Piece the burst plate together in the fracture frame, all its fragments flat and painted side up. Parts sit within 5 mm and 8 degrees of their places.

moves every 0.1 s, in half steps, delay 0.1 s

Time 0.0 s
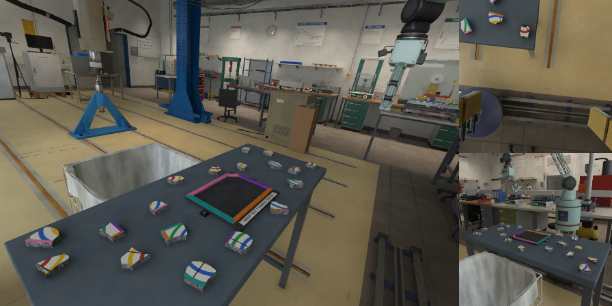C522 R659525466500600500562500579176e661360379

hold
R496502500
R488502500500502500500
R466506503500504500500
R440510503500508500500
R410514506500512500500
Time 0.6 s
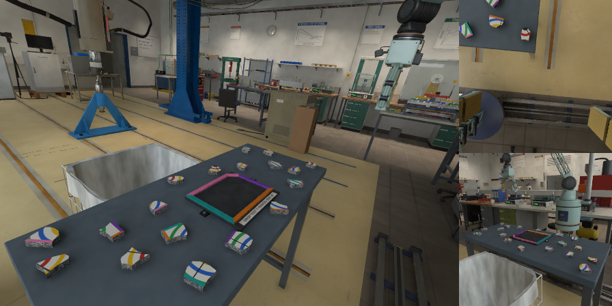C522 R654526466500600500563500577176e659361379

R388516507500514500500
R376518507500514500500
R372520507500514502500
R370522507500516504500
R370520507502516504500
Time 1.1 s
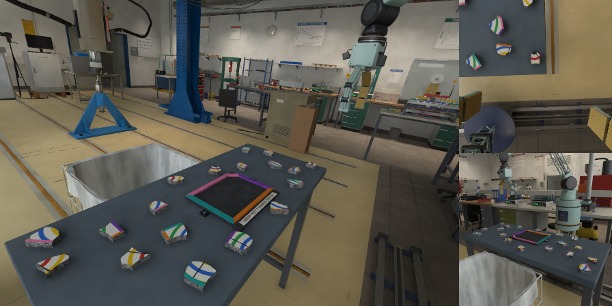C522 R623531468502600500573499568176e644365384

R370520509502516504500
R372520509500516504500
R370522509500516506500
R370520509502516506500
R372518507502516506500
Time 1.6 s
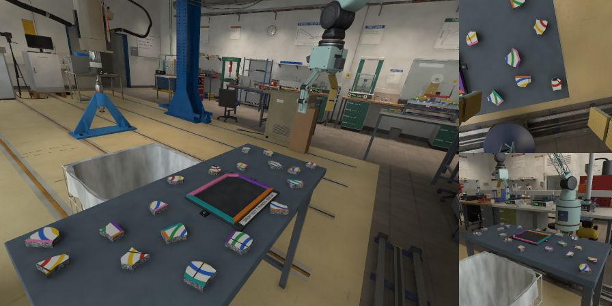C522 R588536470502600499583498555176e625372390

R372520507500514504500
R372522509500514504500
R372520509502516506500
R384518507502514506500
R402516506502512504500
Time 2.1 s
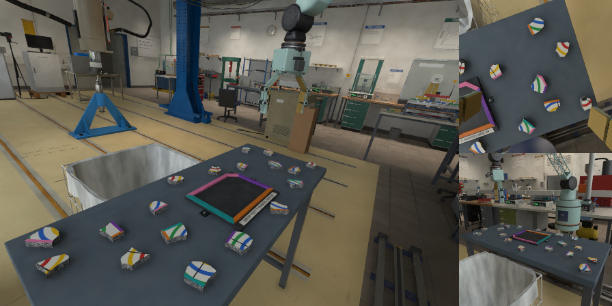C522 R554541471502600500591498542176e605383394

R430512506502508504500
R464506503
R488502502500502506500
hold
hold
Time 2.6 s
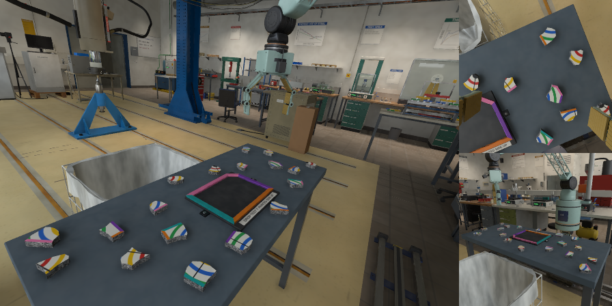C522 R541544472501600500593499537176e596389395

R500498500
hold
hold
R498500494500498500500
R496498484500496500500
R487494458500492500500
